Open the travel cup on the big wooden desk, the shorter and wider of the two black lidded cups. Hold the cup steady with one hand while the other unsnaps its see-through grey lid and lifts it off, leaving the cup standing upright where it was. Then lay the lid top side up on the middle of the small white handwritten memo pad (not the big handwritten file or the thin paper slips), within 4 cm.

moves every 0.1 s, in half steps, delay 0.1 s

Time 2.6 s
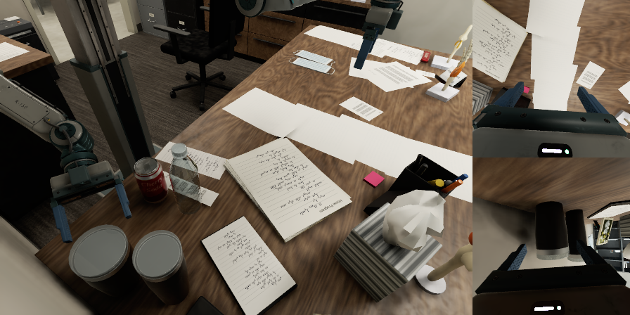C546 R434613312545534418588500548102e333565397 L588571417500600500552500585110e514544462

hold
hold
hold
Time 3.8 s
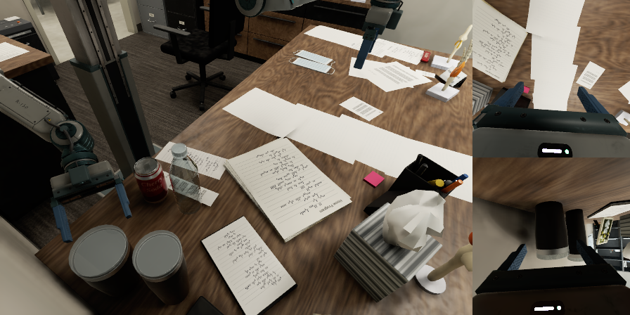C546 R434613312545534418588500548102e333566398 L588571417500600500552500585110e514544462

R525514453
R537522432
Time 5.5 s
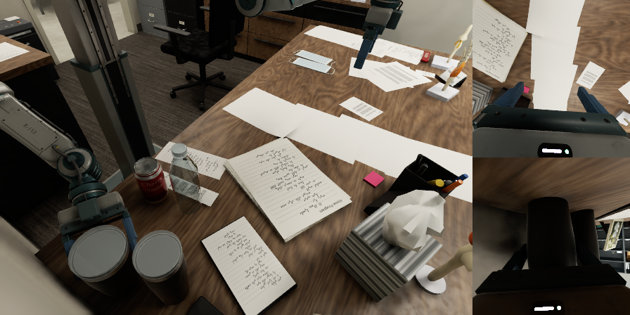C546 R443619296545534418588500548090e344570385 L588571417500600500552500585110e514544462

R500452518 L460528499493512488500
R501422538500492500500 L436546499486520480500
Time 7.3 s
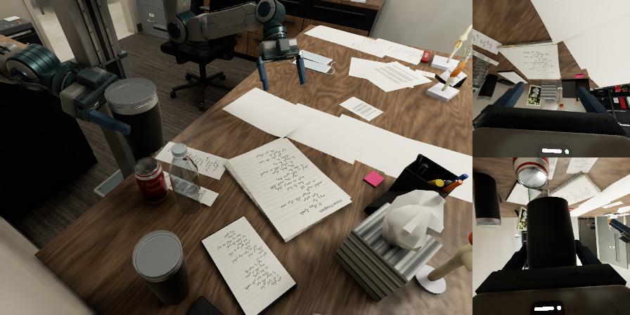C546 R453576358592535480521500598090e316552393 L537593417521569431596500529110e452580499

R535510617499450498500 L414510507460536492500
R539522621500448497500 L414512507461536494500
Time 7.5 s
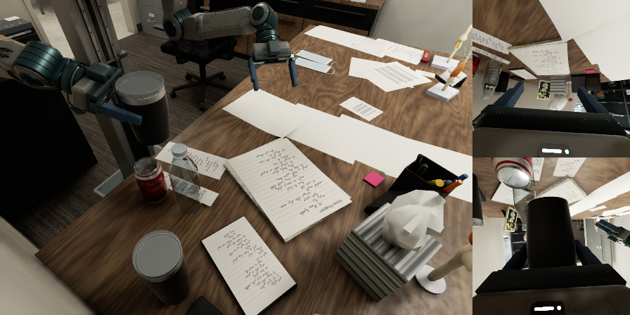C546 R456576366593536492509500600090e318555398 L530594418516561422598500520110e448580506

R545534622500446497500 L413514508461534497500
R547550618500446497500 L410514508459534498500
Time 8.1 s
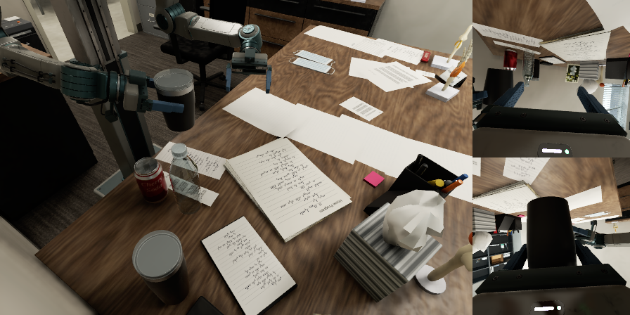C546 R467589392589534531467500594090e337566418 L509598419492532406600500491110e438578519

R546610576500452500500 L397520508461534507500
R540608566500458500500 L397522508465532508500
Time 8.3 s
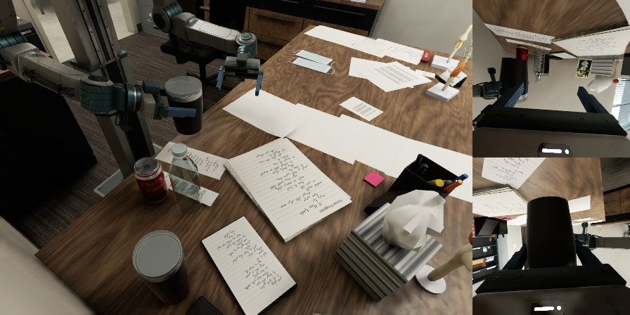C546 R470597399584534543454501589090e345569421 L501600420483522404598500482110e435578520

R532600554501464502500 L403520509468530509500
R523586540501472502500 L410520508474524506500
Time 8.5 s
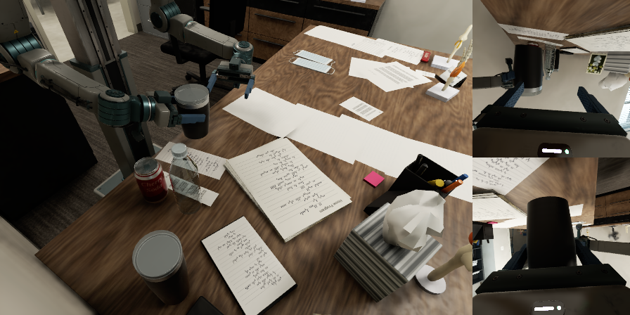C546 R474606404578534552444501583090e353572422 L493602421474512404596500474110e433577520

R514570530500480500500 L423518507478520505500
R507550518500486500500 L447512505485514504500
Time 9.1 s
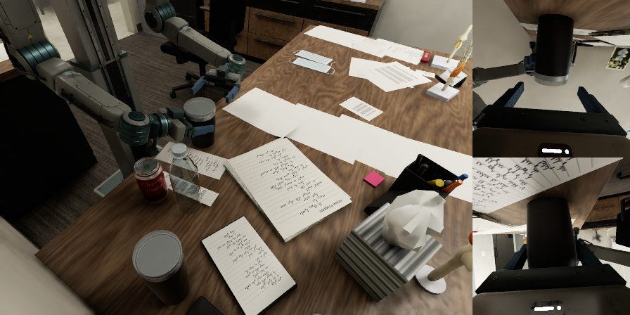C546 R477619409570534562434500575090e364576420 L481605422463499407593500463110e428577518

hold
hold
hold
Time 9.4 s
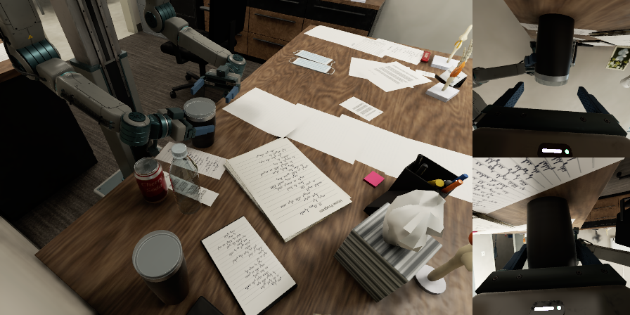C546 R477619409571534562434500575090e364576420 L481605422463500407593500463110e428577518

hold
hold
L498496501
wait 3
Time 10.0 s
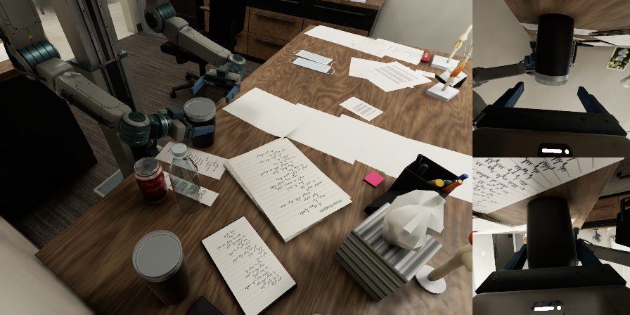C546 R477619409571534562434500575090e364576420 L481605422463500407593500463110e428577518

L488498476
L477498451
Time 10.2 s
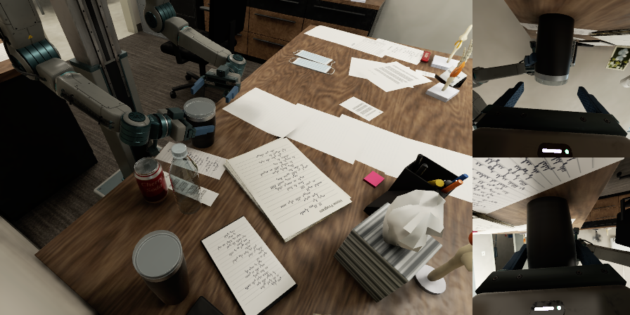C546 R477619409571534562434500575090e364576420 L481605422463500407593500463110e428577518

L469498429
L468498422
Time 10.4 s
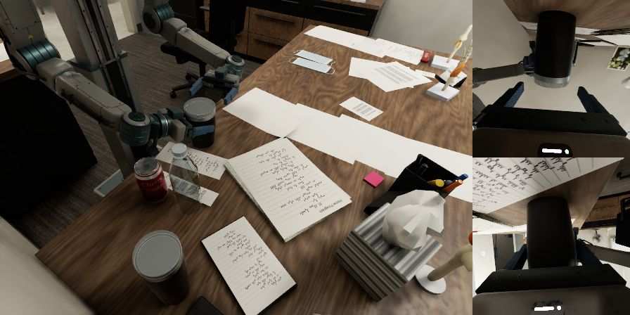C546 R477619409571534562434500575090e364576420 L479605418463499407593500463110e427577515

L471498428
L475498442
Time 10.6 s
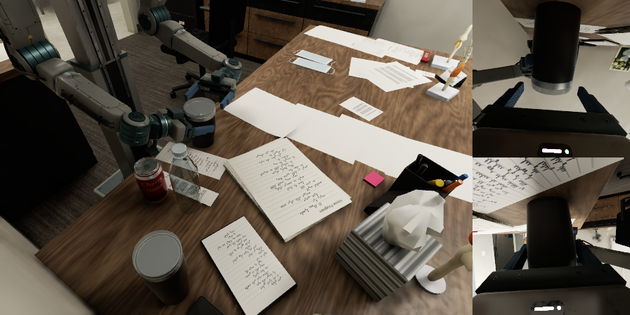C546 R477619409571534562434500575090e364576420 L477605411463499407593500463110e424577509

L483498464
L490498482
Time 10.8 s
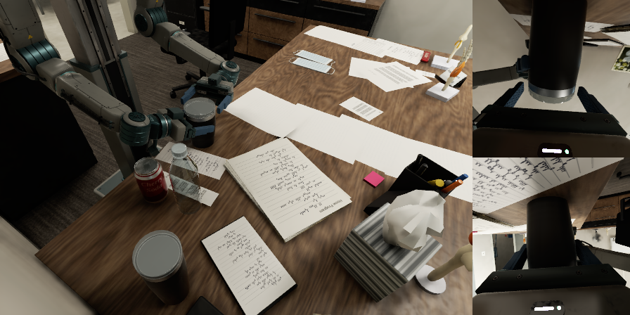C546 R477619409571534562434500575090e364576420 L475605407463499407593500463110e423577504

hold
L499498498500500500460
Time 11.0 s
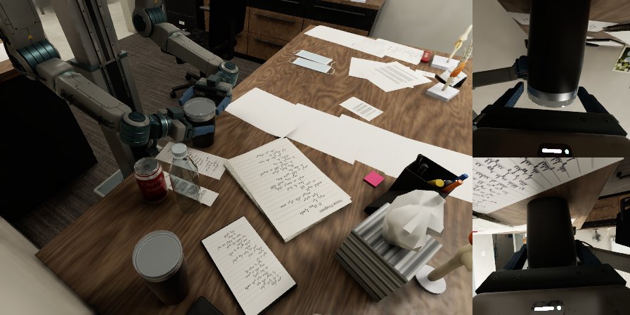C546 R477619409571534562434500575090e364576420 L474605405463500407593500463110e422577502

hold
hold
hold
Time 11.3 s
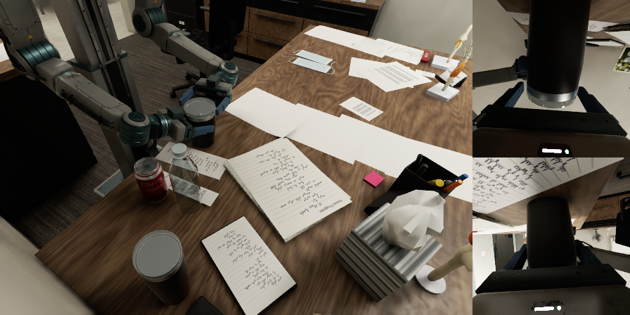C546 R477619409571534562434500575090e364576420 L474605405463500407593500463110e422577502

hold
hold
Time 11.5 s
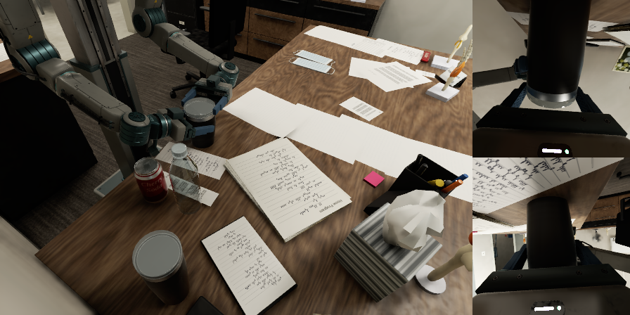C546 R476619409570534562434500575090e364576420 L474605405463500407593500463092e422577502

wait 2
L498492501
L498486501
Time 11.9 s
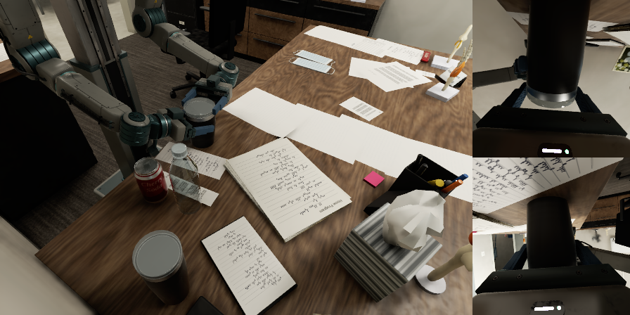C546 R476619409570534563434500575090e364576420 L474605405463500407593500463091e422577502

L498472501
L498464504
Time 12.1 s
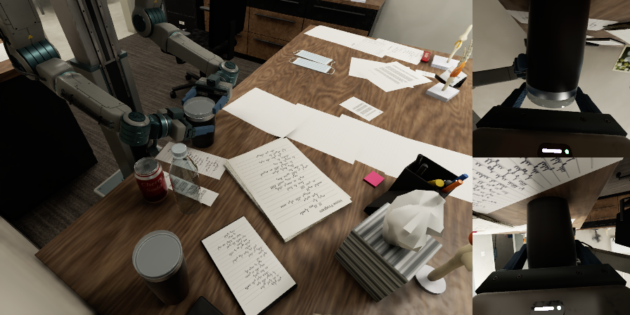C546 R476619409570534563434500575090e364576420 L474603405463500407593500463091e422577502

L498454504
L501448507
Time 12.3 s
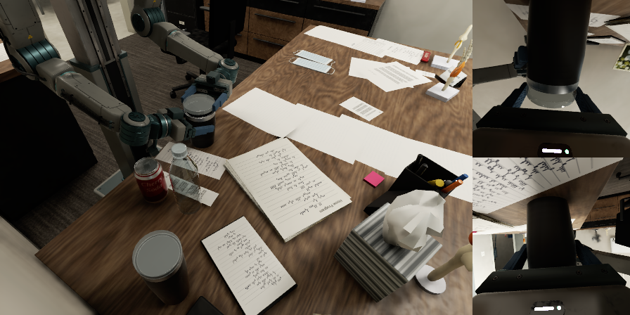C546 R476619409570534563434500575090e364576420 L474602405463500407593500463091e421576502

L502446509
L503452510
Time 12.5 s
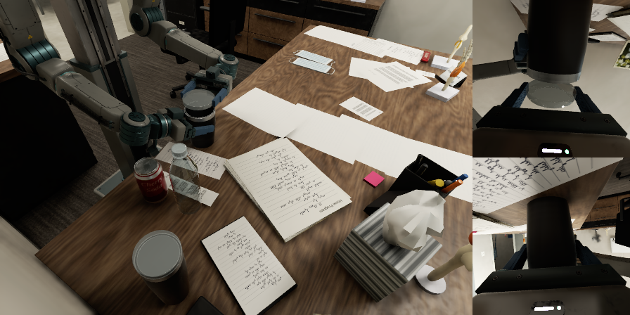C546 R476619409570534563434500575090e364576420 L474598406463500407593500463091e420576502

L502466509
L501480504
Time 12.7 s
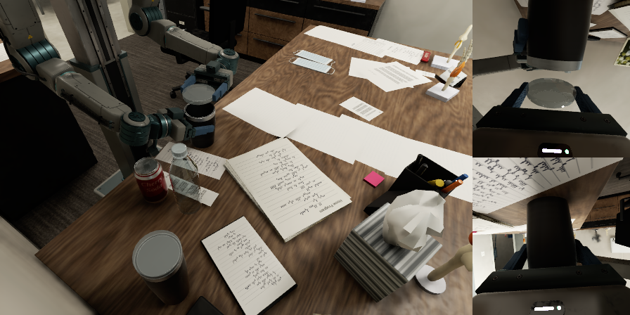C546 R476619409570534562434500575090e364576420 L475593407463500407593500463091e419576503

hold
hold
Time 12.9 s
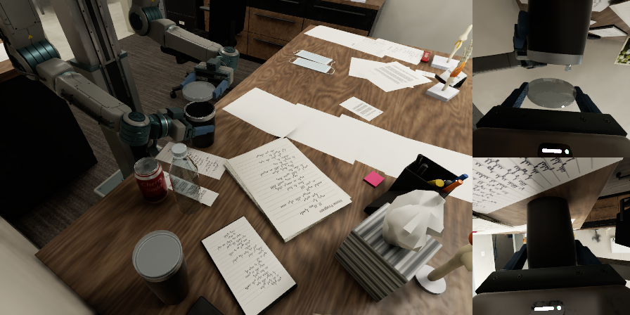C546 R476619409570534562434500575090e364576420 L475592407463500407593500463091e419576503

hold
L521502482502500499500
L544508463503500497500
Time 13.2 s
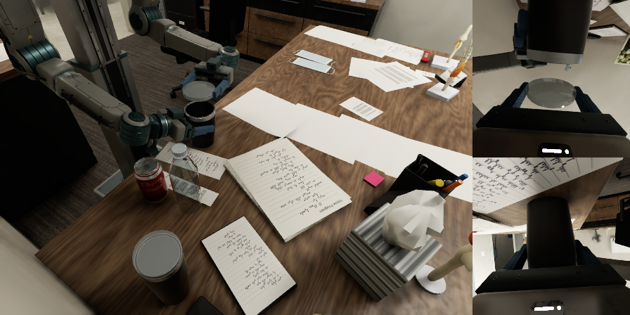C546 R476619409570534562434500575090e364576420 L475592407463500407593500463091e419576503

L573514441506502498500
L590518427507502496500
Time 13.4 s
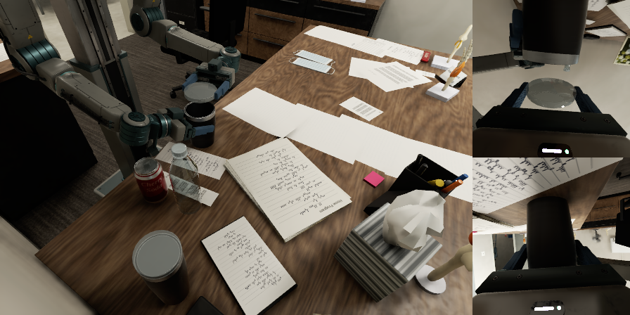C546 R476619409570534562434500575090e364576420 L477592405463500407593500463091e421576501

L599520419510502497500
L602522417510502497500
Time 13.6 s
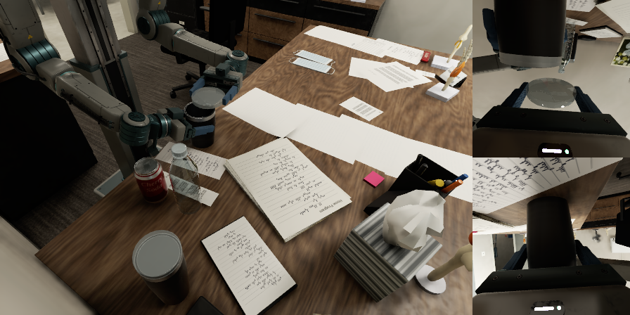C546 R476619409570534562434500575090e364576420 L484594399462502408592500462091e428578496

L604524415510502497500
R500496500 L604524415512504495500
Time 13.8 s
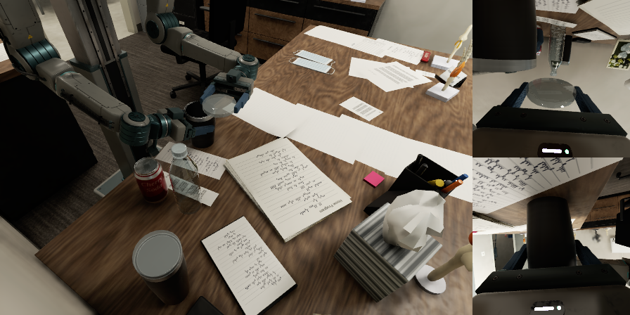C546 R476619409570534562434500575090e364576420 L492595393461505408592500461091e437579491

R499478496500506500500 L601524412510504494500
R495454488500512500500 L599524409510504494500
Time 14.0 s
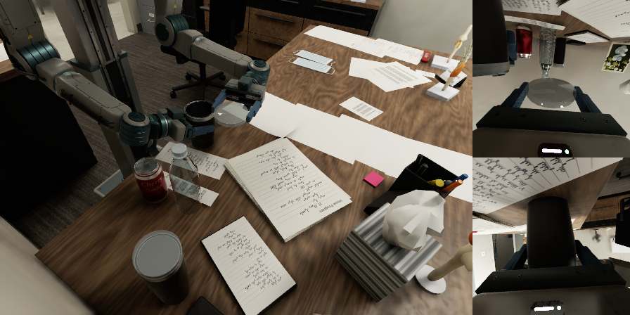C546 R476619409570534562434500575090e364576420 L500598386460507408592500460091e447578485

R485422473500522500500 L591522403510502494500
R474400457499530498500 L581518398512502495500
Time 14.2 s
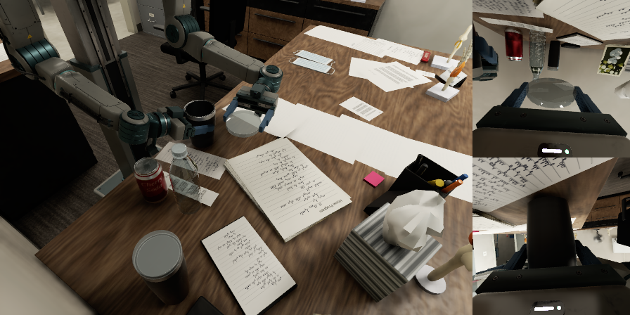C546 R477617408572534561436500576090e362575421 L508600378459510409591500459091e457577479

R464384439499538498500 L567514397512502495500
R458378428500544497500 L556510398509502495500
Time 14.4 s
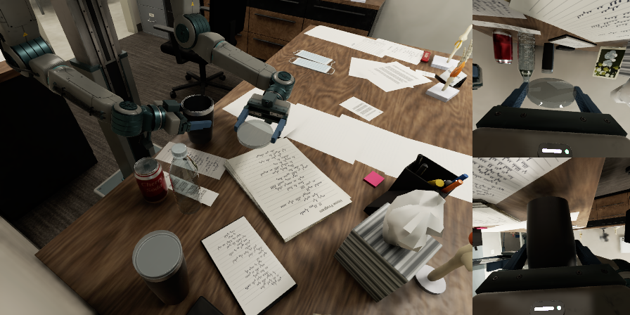C546 R475610405576535555441500581090e358574422 L515602370458513410591500458091e466574472

R456382420500548497500 L543508409509502495500
R455390415500550497500 L534506419
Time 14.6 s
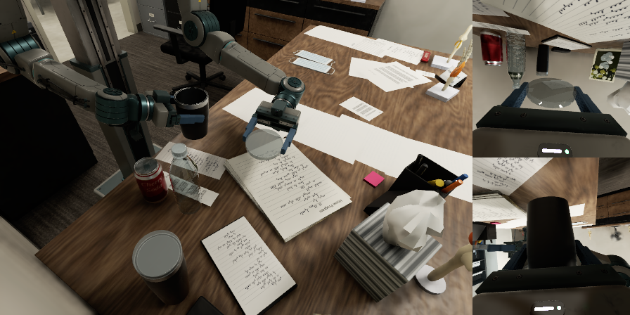C546 R472601399581535546451500587090e350571421 L520603362458516411590500457091e475569465

R454400408500552497500 L526504434
R453410404500552497500 L517502449503500497500
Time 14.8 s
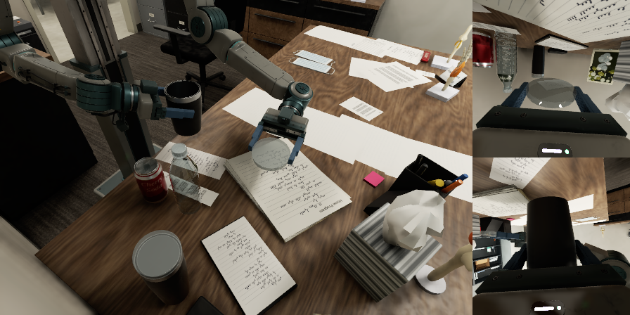C546 R468592393587535535463500593090e342568418 L523604355457518411590500457091e481564459

R453422398500554497500 L510500468
R455434394502554499500
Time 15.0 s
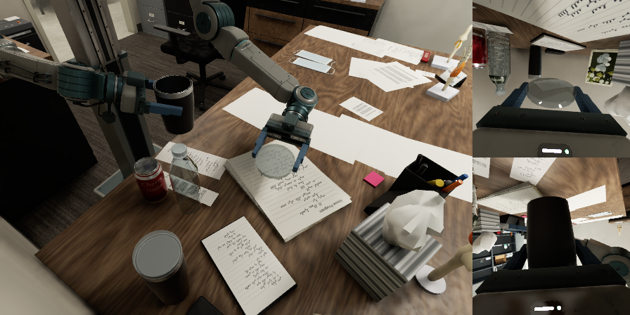C546 R465585385591535522476500597090e334565414 L525604350457518411590500457091e485560455

R457446390500552497500
R460458390500550497500
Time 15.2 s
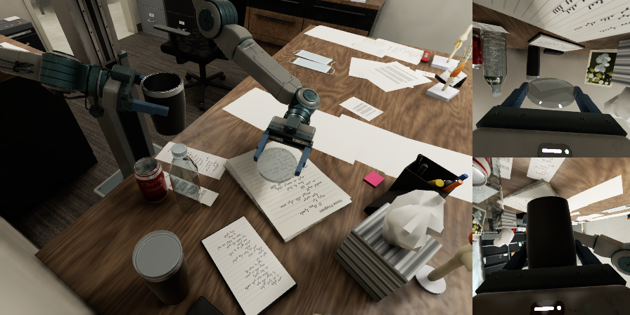C546 R461580377593535509491500600090e326561408 L525605348457519412590500457091e487558453

R464468395499546498500
R466480401499544498500
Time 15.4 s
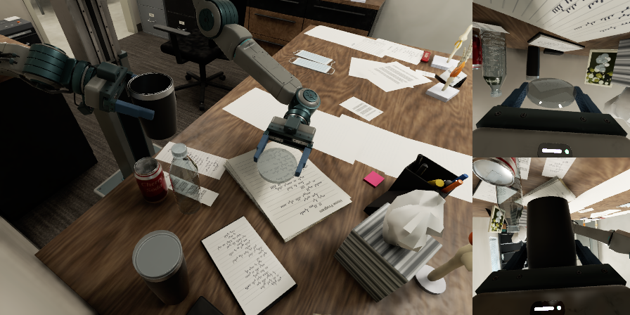C546 R457576368594535496504500600090e321557400 L525605348458519412590500457091e487558453

R470490405499542498500 L500496503
R473500405499542498500
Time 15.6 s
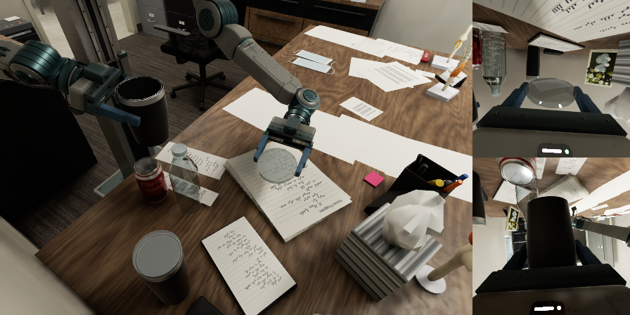C546 R455575360592535485516500599090e317553394 L525605347458519412590500457091e487558453

R473514400499544498500
R472526393499546498500
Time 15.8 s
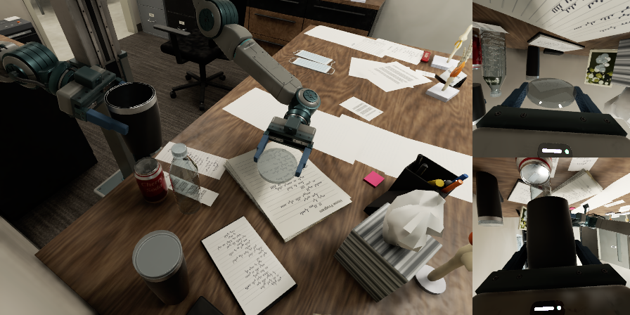C546 R452574352590535475527499596090e315551389 L525605347458519412590500457091e487558453

R473540387499550498500
R475554383499552498500
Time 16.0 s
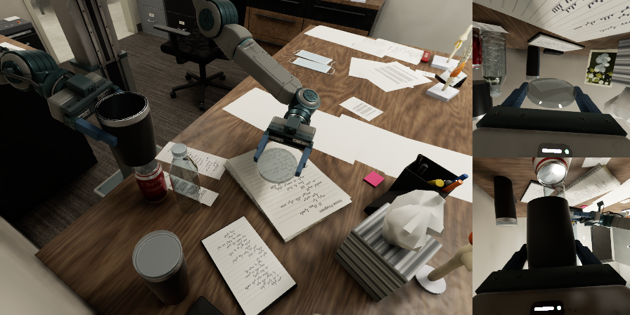C546 R450576344587535465538499592090e315551386 L525604348458519412590500457091e487558453

R479566382497554500500
R479576382498554501500
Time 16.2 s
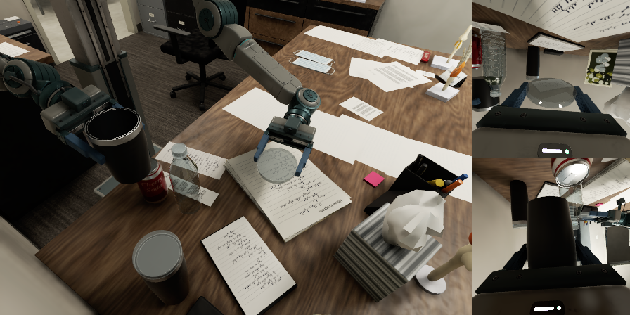C546 R448580335581534453550499587090e317552385 L525604347458519412590500457091e487558453

R480586383498554501500
R482596385500554500500
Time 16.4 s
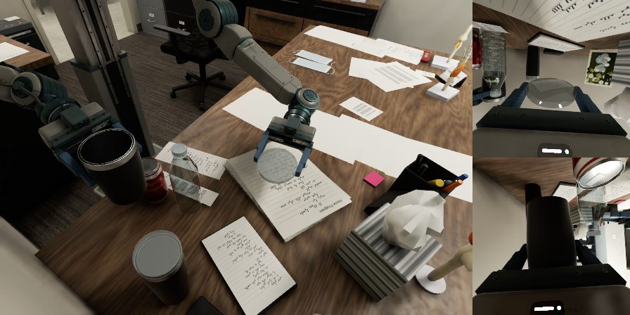C546 R447586326574534442562500579090e321556386 L525604347458519412590500457091e487558453

R483602389500550500500
R485604395500546500500
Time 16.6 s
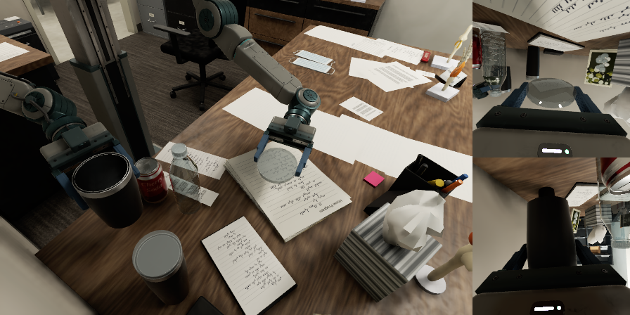C546 R445593317565534432572500569090e326560387 L525604348458519412590500457091e487558453

R487598409498538501500 L498496501500500500500
R489590425498530501500
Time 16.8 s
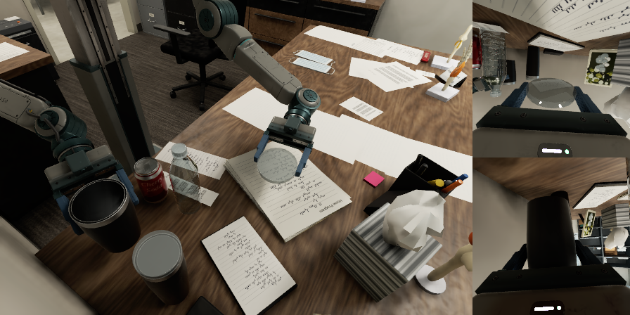C546 R444599310558534426579499562090e333565387 L525605348458519412590500457091e487558453

R492580447
R495568463 L498496504
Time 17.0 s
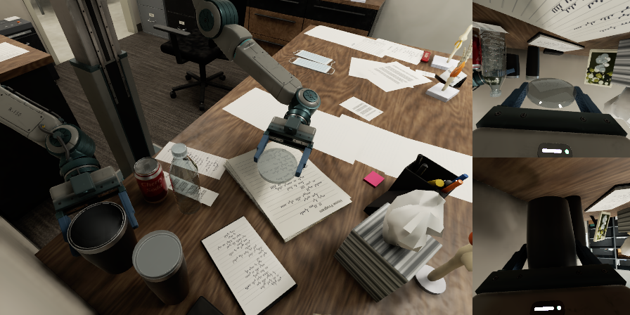C546 R443609301549534420585500552090e339568387 L525605347458520412590500457091e487558453

R496550480
R497530490
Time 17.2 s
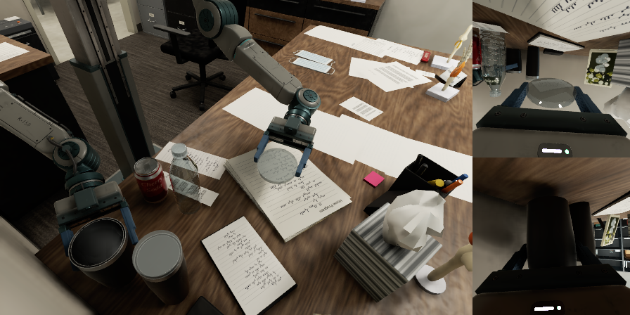C546 R443613298546534418587500549090e342569386 L525605347458520412590500457091e487558453

R497514497
hold
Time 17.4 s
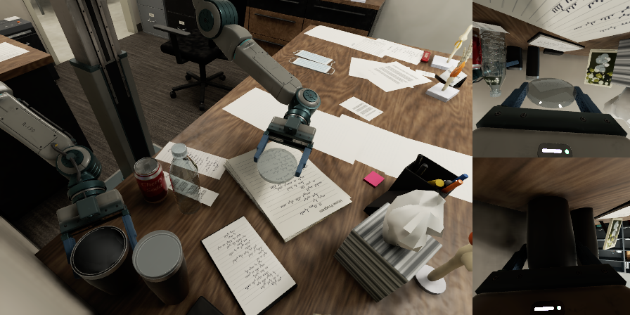C546 R443618296546534418587500548090e344570386 L525605347458520412590500457091e487558453

hold
hold
